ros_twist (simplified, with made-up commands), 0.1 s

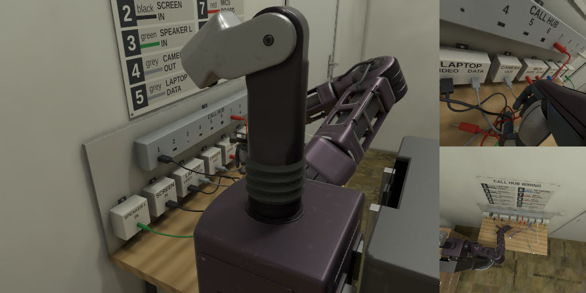R 349 -436 974, 18 16 -97, 67 -74 0, 12, tips 14 22 91, 14 57 91, 5 36 62, -8 34 55, -18 33 50. Base. Camera -82 302 1422, 51 -76 -40, -84 -54 -5

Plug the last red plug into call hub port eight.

twist: {linear: {x: 0.006, y: 0.007, z: 0.000}, angular: {x: 0.00, y: 0.00, z: 0.00}}
gripper: {position: 0.013}
thumb: {thumb_x: 0.000, thumb_y: 0.000, thumb_z: 0.000}
index: {index_x: 0.000, index_y: 0.000, index_z: 0.000}
middle: {middle_x: 0.000, middle_y: 0.000, middle_z: 0.000}
ring: {ring_x: 0.000, ring_y: 0.000, ring_z: 0.000}
little: {little_x: 0.000, little_y: 0.000, little_z: 0.000}
cmd_vel: {linear: {x: 0.000, y: 0.000}, angular: {z: 0.00}}
